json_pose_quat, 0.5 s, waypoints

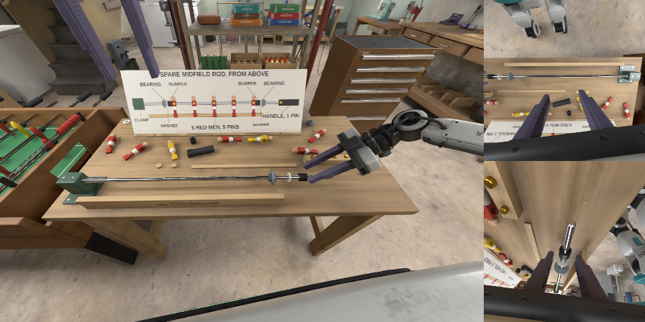R 425 -280 926, 10 70 -71, -99 15 0, 46. L 472 126 1239, 0 0 -100, 0 100 0, 60. Base. Head -9 49. Camera 147 -12 1343, 65 -10 -75, -16 -99 0
{"right": {"position": [0.425, -0.280, 0.926], "rotation": [0.291, -0.604, 0.699, 0.250], "gripper": 0.046}, "left": {"position": [0.472, 0.126, 1.239], "rotation": [0.001, 0.000, 1.000, 0.000], "gripper": 0.060}, "base": [0.000, 0.000, 0.000], "head": [-0.159, 0.850]}

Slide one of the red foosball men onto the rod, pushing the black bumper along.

{"right": {"position": [0.424, -0.285, 0.957], "rotation": [0.291, -0.604, 0.698, 0.251]}}
